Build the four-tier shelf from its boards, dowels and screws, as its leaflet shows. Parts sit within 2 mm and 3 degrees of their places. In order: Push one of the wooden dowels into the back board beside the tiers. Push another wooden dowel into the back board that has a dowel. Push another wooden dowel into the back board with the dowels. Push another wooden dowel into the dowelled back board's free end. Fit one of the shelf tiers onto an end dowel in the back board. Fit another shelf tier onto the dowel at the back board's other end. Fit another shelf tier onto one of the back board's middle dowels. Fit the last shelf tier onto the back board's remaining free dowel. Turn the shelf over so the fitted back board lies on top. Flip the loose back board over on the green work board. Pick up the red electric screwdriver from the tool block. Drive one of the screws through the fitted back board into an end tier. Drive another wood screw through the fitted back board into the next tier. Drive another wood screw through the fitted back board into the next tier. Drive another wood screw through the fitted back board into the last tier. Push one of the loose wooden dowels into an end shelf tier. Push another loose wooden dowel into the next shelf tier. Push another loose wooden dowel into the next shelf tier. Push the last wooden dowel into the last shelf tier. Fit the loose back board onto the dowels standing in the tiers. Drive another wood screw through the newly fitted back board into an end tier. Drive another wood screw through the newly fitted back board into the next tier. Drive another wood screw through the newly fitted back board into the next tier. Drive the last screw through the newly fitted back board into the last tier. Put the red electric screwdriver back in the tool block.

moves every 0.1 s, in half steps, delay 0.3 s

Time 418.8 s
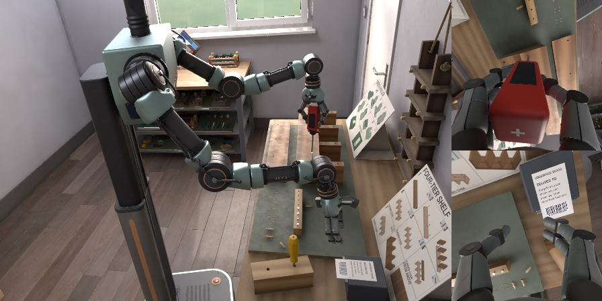C531 R571712457523597489457500410054t500464645i512535646m488535647e477648464 L574670573503600496415505552035t500525644i512472646m488472647e493626579

L500502503
L500506503
L500510503
L499514502
L499496502
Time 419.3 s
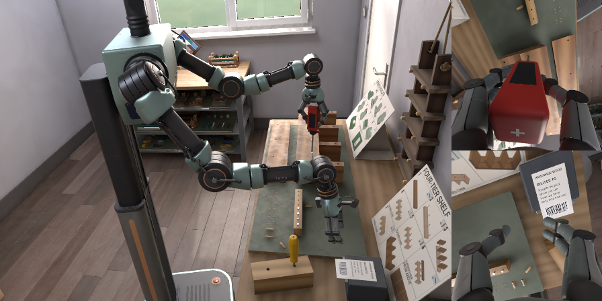C531 R571711457523597489457500410054t500464645i512535646m488535647e477648464 L574670573504600496415505552035t500524644i512472646m488472647e494626580

hold
hold
L496498502t500468486i500530489m500528490
hold
L494498500
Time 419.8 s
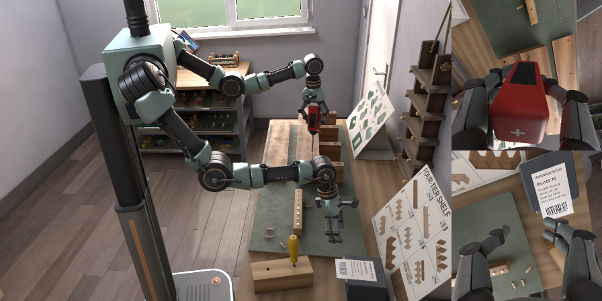C531 R571712457523597489457500410054t500464645i512535646m488535647e477648464 L575670573503600496415505552035t500525644i512472646m488472647e494625580

hold
L499498502500502500500
hold
L500498500
L501500498
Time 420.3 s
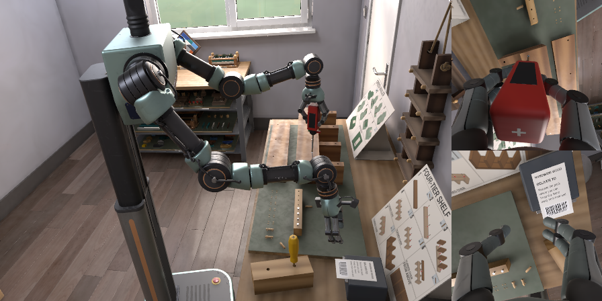C531 R571712457523597489457500410054t500464645i512535646m488535647e477648464 L574670573503600496415505552035t500525644i512472646m488472647e494625580

L499500502
L498500506
L493500508
L492500506
L490500502
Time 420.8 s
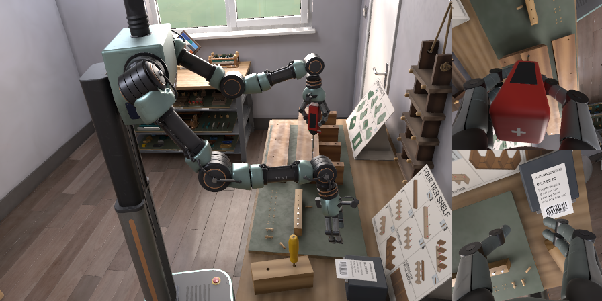C531 R571711457523597489457500410054t500464645i512535646m488535647e477648464 L575670573503600496415505553035t500525644i512472646m488472647e494625580

L490500499
L494500495
L497500495
L500500494
L503500497
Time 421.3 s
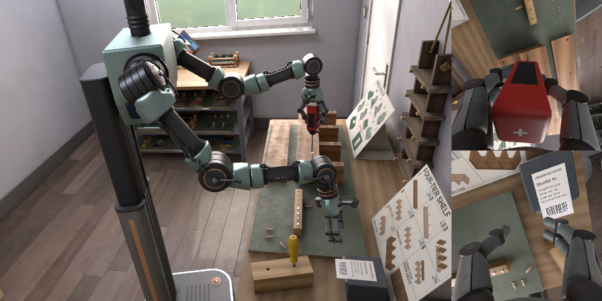C531 R571711457523597489457500410054t500464645i512535646m488535647e477648464 L573670573503600496415505553035t500525644i512472646m488473647e493626580

L506500500
L505500504
L499500504
L493500505
hold
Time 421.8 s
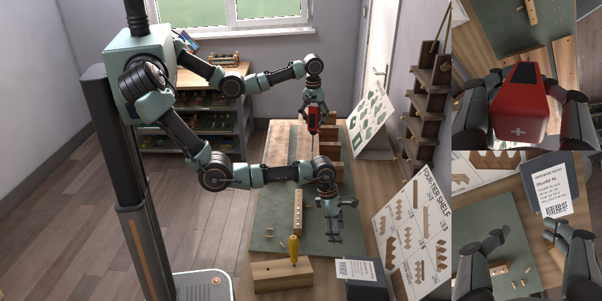C531 R571712457523597489457500410054t500464645i512535646m488535647e477648464 L575670573503600496415504553035t500525644i512472646m488473647e494625579

hold
hold
hold
L497502500t500467484i500529489
L499506502500498497500
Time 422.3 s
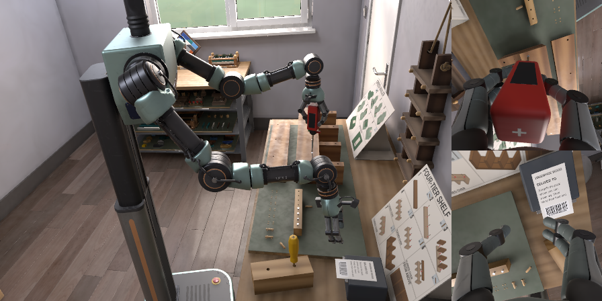C531 R571711457523597489457500410054t500464645i512535646m488535647e477648464 L574670573503600496415505553035t500525644i512472646m488473647e494626580

L497510500
L497514500
L499496502
hold
hold
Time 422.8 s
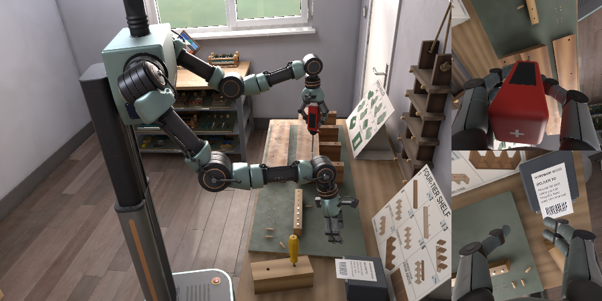C531 R570711457523597489457500410054t500464645i512535646m488535647e477648464 L574670573504600496415506552035t500524644i512472646m488472647e493626580

hold
hold
hold
L496486499500500500500
L497476500
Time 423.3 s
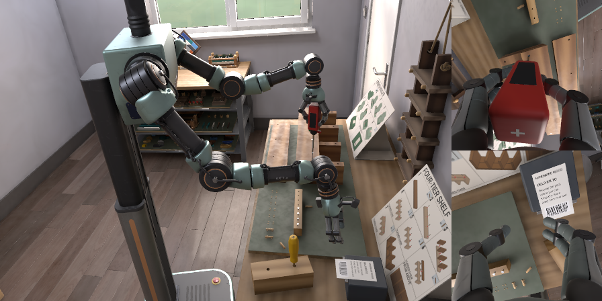C531 R571712457523597489457500410054t500464645i512535646m488535647e477648464 L574670573504600496415505552035t500525644i512472646m488472647e494626580

L499474504
L496480507
L496486507
hold
hold
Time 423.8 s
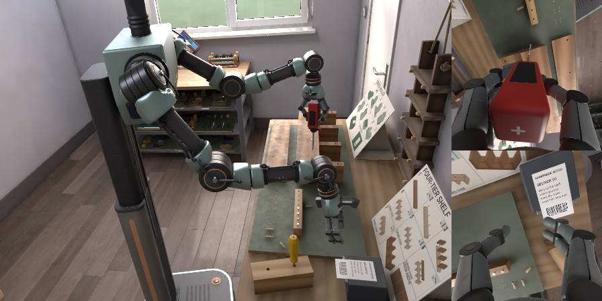C531 R571712457523597489457500410054t500464645i512535646m488535647e477648464 L574666574503600496415505552035t500525644i512472646m488472647e494625580

hold
hold
hold
hold
hold
hold
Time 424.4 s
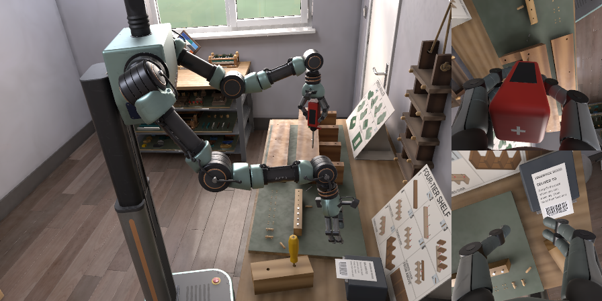C531 R571712457523597489457500410054t500464645i512535646m488535647e477648464 L574666574503600496415505552035t500525644i512472646m488472647e494625580

hold
Rt500495502i500505502m500505501
Rt500483504i500517504m500517503
Rt500472503i500530502m500528502
Rt500469499i500530499m500528500
Rt500480497i500523497m500523497 Lt500468485m500529489
Rt500488497i500512497
Rt500495498
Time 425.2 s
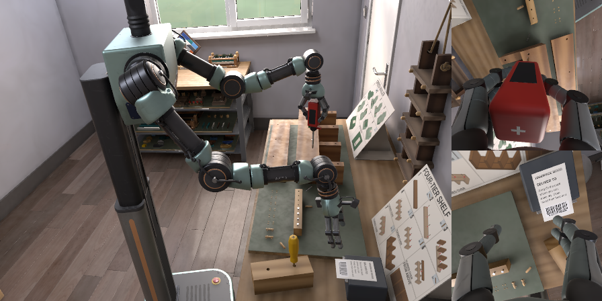C531 R571712457523597489457500410108t500437649i512562649m488561650e477648464 L574666574503600496415505552035t500525644i512472646m488472647e494625580

hold
R497494500t500502499i500497499m500498499
R497480500t500511500i500488500m500489500
R497462500t500512500i500488500m500489500
R497446500t500510500i500489500m500489500
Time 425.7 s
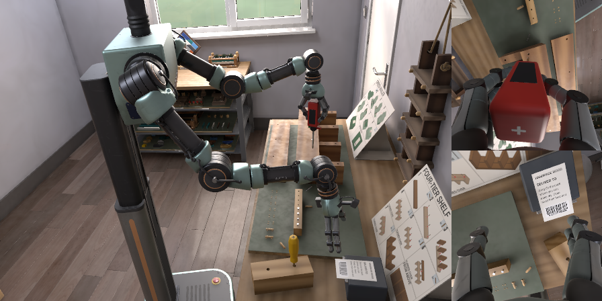C531 R571711457523597489457500410126t500426646i512573647m488572647e477648464 L574666574503600496415505552035t500525644i512472646m488472647e494625580

R497438500t500507500i500489500m500490500
R497444500t500505500i500489500m500490500
R497458500t500505500i500489500m500489500
R497476500t500506500i500489498m500490500
R497488500t500508499i500489493m500489495
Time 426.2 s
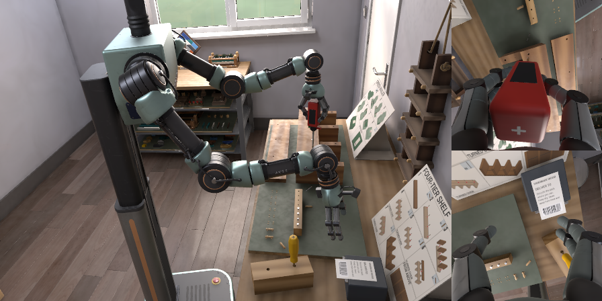C531 R571699457523597489457500410096t500441646i512554647m488555647e477648463 L574666574503600496415505552035t500525644i512472646m488472647e494625580

Rt500508500i500488488m500489491
Rt500509498i500488486m500487484
Rt500509495i500489490m500489488
Rt500509491i500489495m500490493 B501502503
Rt500509489i500490499m500490498 B505509513
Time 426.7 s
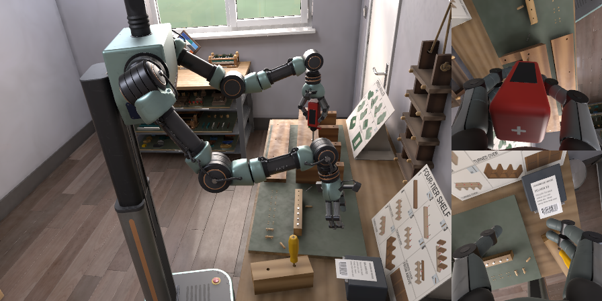C531 R571696457523597489457500410065t500452646i512534635m488536638e477648463 L574666574503600496415505552035t500525644i512472646m488472647e494625580

Rt500511489i500490500m500488500 B511520529
Rt500510492i500495500m500495500 B517532545
Rt500508496i500496500m500495500 B521542559
Rt500506499 B523548567
Rt500505500i500498500 B525552573
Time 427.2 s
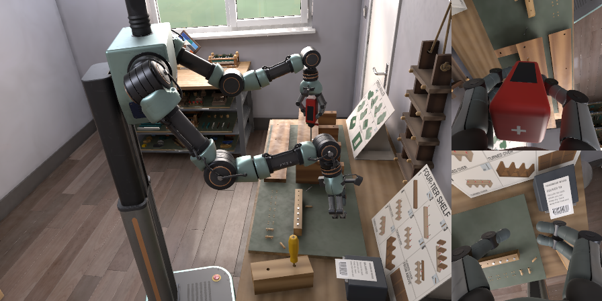C531 R579697474524597491464501407034t500469631i512520631m488520631e486648475 L573665591504600497411505546035t500525644i512472646m488472647e494625594

Rt500507500 B525553574
B523549569
Rt500502500 B521544563
Rt500501499i500498499m500498499 B517535551
Rt500502500i500500501m500499500 B512525537
